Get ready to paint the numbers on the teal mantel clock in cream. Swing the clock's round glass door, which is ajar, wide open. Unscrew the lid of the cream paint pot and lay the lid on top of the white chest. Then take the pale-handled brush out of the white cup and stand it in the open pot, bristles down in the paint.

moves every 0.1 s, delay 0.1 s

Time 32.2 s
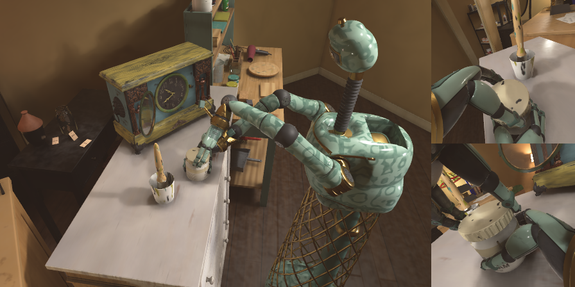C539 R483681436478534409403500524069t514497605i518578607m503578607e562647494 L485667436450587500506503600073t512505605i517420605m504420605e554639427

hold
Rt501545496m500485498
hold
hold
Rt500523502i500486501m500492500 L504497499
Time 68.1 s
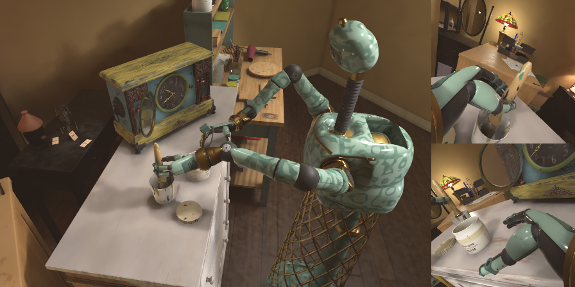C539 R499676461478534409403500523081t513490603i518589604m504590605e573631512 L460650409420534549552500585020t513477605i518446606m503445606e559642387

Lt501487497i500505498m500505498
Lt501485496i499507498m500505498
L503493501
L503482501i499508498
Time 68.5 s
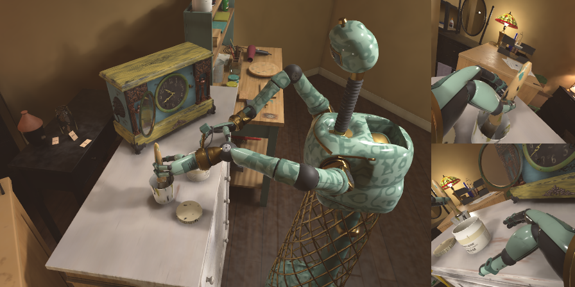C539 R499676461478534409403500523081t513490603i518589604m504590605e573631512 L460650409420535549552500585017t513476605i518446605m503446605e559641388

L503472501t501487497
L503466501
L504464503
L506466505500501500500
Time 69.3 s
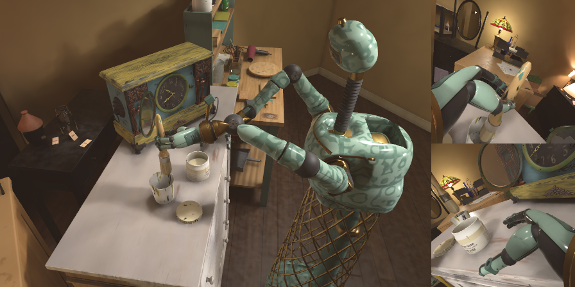C539 R499676461478534409403500523081t513490603i518589604m504590605e573631512 L465629415422535552556500583017t513475605i517446606m503446605e562635393

L534501532500508500500
L533502533500508500500
L529502529500508500500
L523501524500506499500
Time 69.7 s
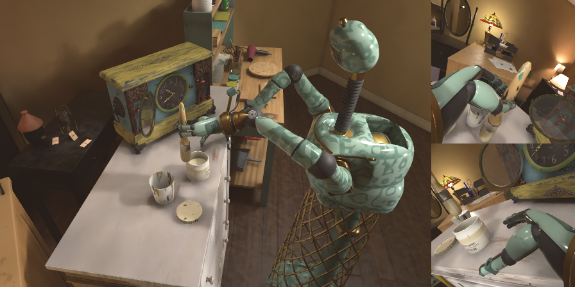C539 R499676461478534409403500523081t513490603i518589604m504590605e573631512 L479628428429534561565501576017t513475605i517446606m503446605e569632389

L515501515500504499500
hold
L503500501
hold
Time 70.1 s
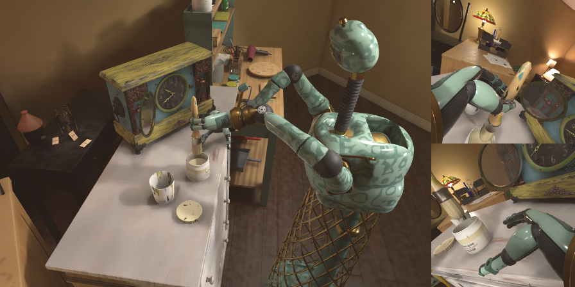C539 R499676461478534409403500523081t513490603i518589604m504590605e573632512 L485629435433535565570500572017t513475605i517446606m503446605e572631388

hold
hold
hold
hold
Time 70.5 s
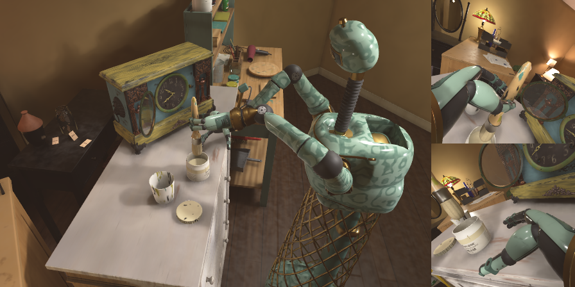C539 R499676461478534409403500523081t513490603i518589604m504590605e573631512 L485629435433535566570500571017t513475605i517446606m503446605e572631388

hold
hold
hold
L502500501
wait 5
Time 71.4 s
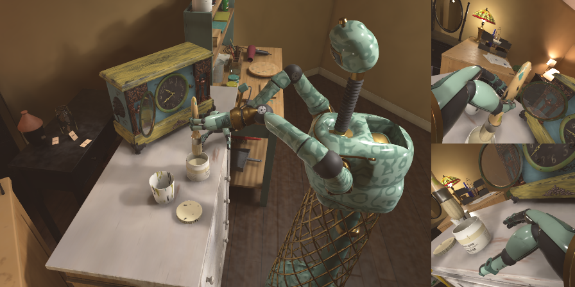C539 R499676461478534409403500523081t513490603i518589604m504590605e573631512 L485629435433535566570500571017t513475605i517446606m503446605e572631388

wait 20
Lt500487496
hold
hold
hold
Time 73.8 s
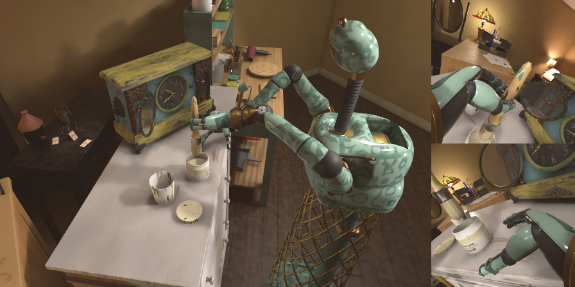C539 R499676461478534409403500523081t513490603i518589604m504590605e573631512 L485629435433535566570500571017t512475605i517446606m503446605e572631388

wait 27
Lt502487496m501506498
hold
hold
hold
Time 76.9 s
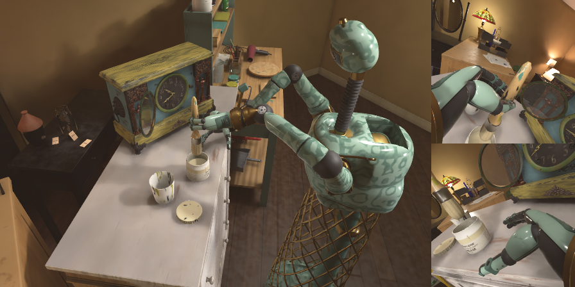C539 R499676461478534409403500523081t513490603i518589604m504590605e573631512 L485629435433535566570500571017t512475605i517446606m503446605e572631388

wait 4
L502506501
L502512502
L503519502
L503524501
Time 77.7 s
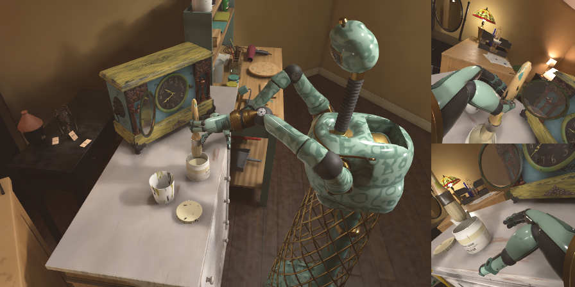C539 R499676461478534409403500523081t513490603i518589604m504590605e573631512 L485631435433535565570500572017t513475605i517446606m503446605e572631387

L502526500
L502526501
L502525502
L502522502
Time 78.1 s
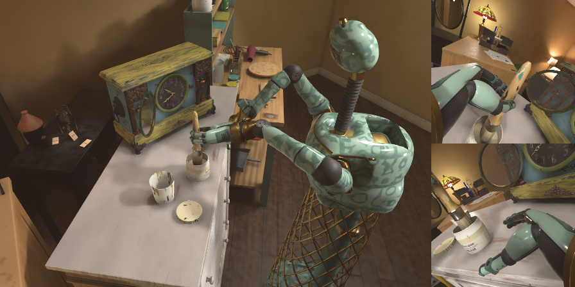C539 R499676461478534409403500523081t513490603i518589604m504590605e573631512 L485643435433534565570500572017t513475605i517446606m503446605e571634384

L502516501
L503510501
L503506501
L502504501
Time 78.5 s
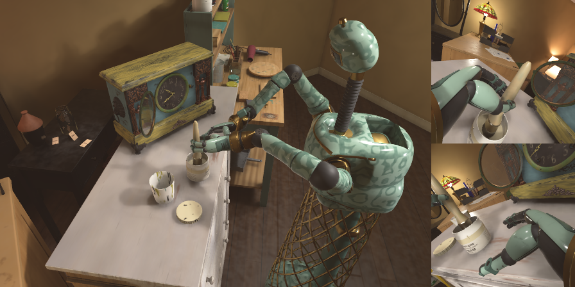C539 R499676461478534409403500523081t513490603i518589604m504590605e573631512 L486650435433535566570500571017t513475605i517446606m503446605e569636383

L502502501
hold
L502500501
hold
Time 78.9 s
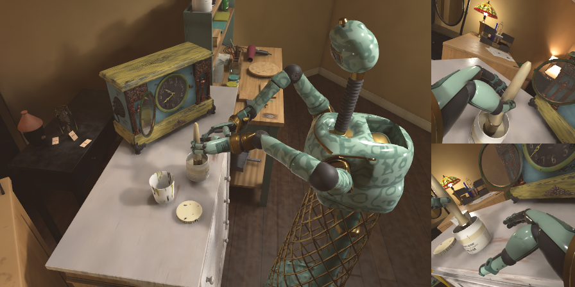C539 R499676461478534409403500523081t513490603i518589604m504590605e573631512 L486651435433535566570500572017t513475605i517446606m503446605e569636383

hold
hold
hold
hold
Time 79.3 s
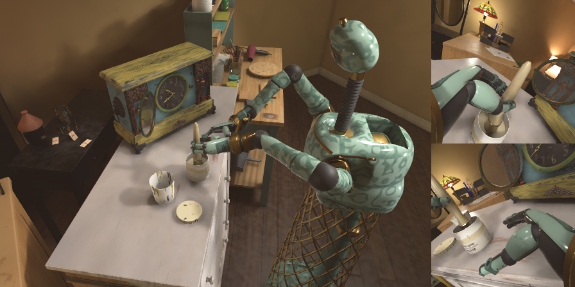C539 R499676461478534409403500523081t513490603i518589604m504590605e573631512 L486651435433535566570500571017t513475605i517446606m503446605e569636383

hold
hold
hold
hold
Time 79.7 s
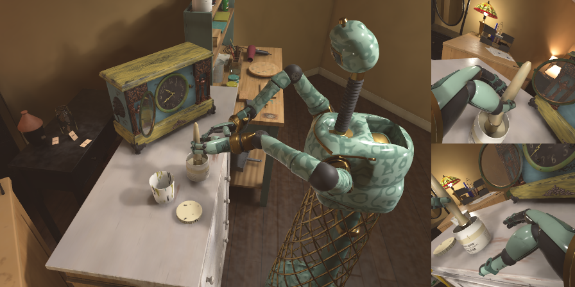C539 R499676461478534409403500523081t513490603i518589604m504590605e573632512 L486651435433535566570500571017t513475605i517446606m503446605e569636383

hold
hold
hold
hold
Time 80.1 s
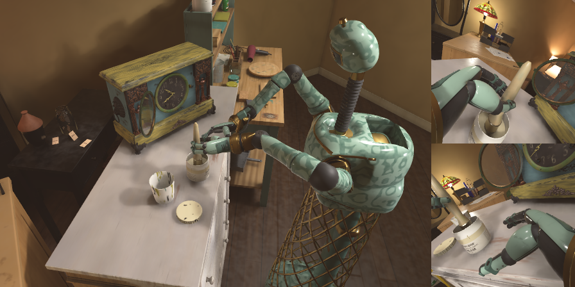C539 R499676461478534409403500523081t513490603i518589604m504590605e573632512 L486651435433535566570500571017t513475605i517446606m503446605e569636383

hold
hold
hold
hold
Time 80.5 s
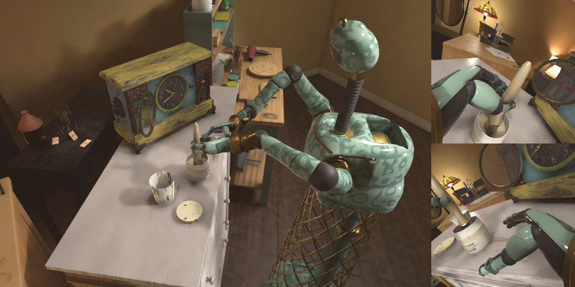C539 R499676461478534409403500523081t513490603i518589604m504590605e573632512 L486651435433535566570500571017t513475605i517446606m503446605e569636383

hold
hold
hold
hold
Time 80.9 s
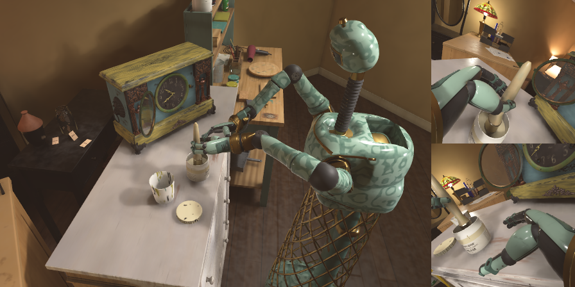C539 R499676461478534409403500523081t513490603i518589604m504590605e573632512 L486651435433535566570500571017t513475605i517446606m503446605e569636383

hold
hold
hold
hold
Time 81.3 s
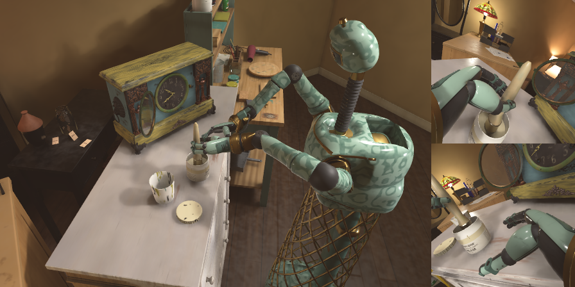C539 R499676461478534409403500523081t513490603i518589604m504590605e573632512 L486651435433535566570500571017t513475605i517446606m503446605e569636383

hold
hold
hold
hold
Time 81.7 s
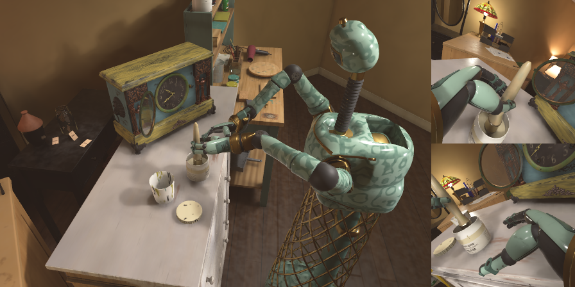C539 R499676461478534409403500523081t513490603i518589604m504590605e573632512 L486651435433535566570500571017t513475605i517446606m503446605e569636383

hold
hold
hold
hold
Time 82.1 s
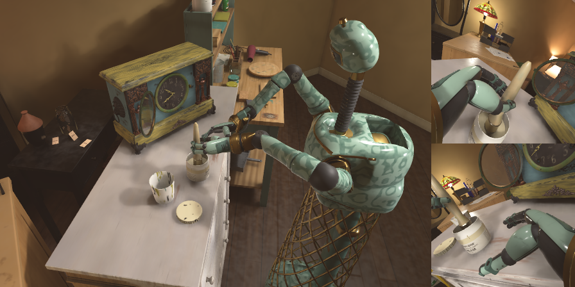C539 R499676461478534409403500523081t513490603i518589604m504590605e573632512 L486651435433535566570500571017t513475605i517446606m503446605e569636383

hold
hold
hold
hold
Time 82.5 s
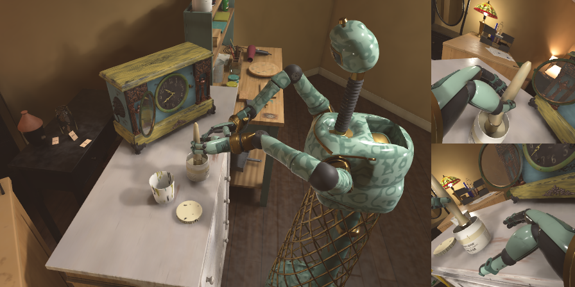C539 R499676461478534409403500523081t513490603i518589604m504590605e573632512 L486651435433535566570500571017t513475605i517446606m503446605e569636383

hold
hold
hold
hold
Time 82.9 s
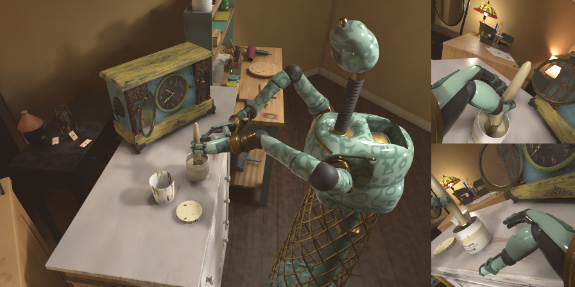C539 R499676461478534409403500523081t513490603i518589604m504590605e573632512 L486651435433535566570500571017t513475605i517446606m503446605e569636383

hold
hold
hold
hold
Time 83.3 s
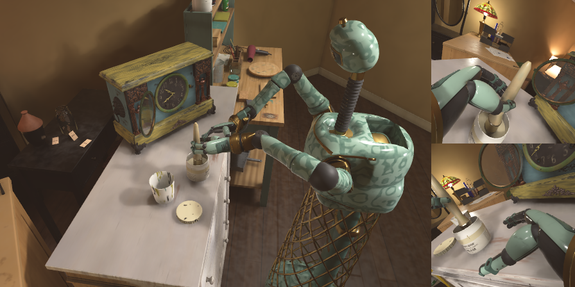C539 R499676461478534409403500523081t513490603i518589604m504590605e573632512 L486651435433535566570500571017t513475605i517446606m503446605e569636383

hold
hold
hold
hold
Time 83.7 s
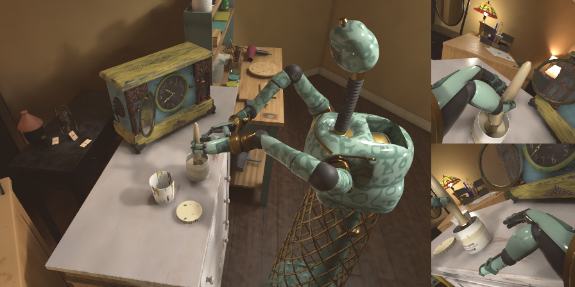C539 R499676461478534409403500523081t513490603i518589604m504590605e573632512 L486651435433535566570500571017t513475605i517446606m503446605e569636383

hold
hold
hold
hold
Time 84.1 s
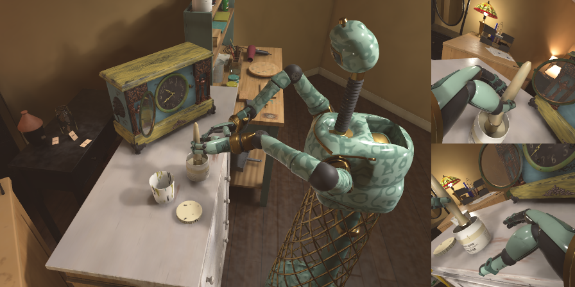C539 R499676461478534409403500523081t513490603i518589604m504590605e573632512 L486651435433535566570500571017t513475605i517446606m503446605e569636383

hold
hold
hold
hold
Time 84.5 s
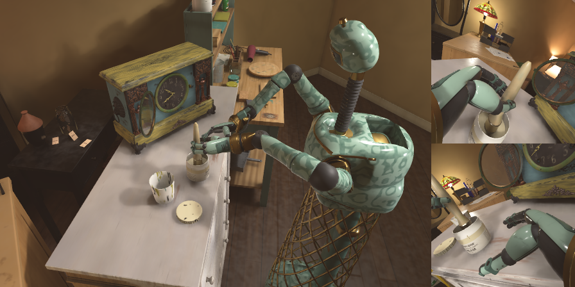C539 R499676461478534409403500523081t513490603i518589604m504590605e573632512 L486651435433535566570500571017t513475605i517446606m503446605e569636383

hold
Lt500488497i500507498m500506498
hold
hold
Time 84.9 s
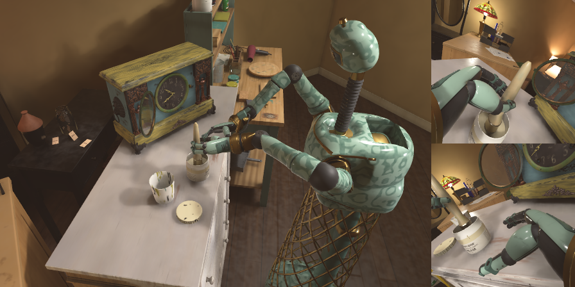C539 R499676461478534409403500523081t513490603i518589604m504590605e573632512 L486651435433535566570500571017t513475605i518446606m503446605e569636383

hold
hold
hold
hold
